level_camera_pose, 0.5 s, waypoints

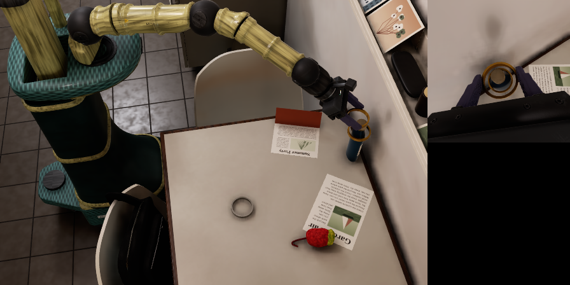R 347 1145 849, 72 68 -18, -25 0 -97, 64. Camera 1355, -5 83 56, 100 6 0
R587786462572568482475500403064

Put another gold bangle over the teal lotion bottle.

R590786463572567482475500403058
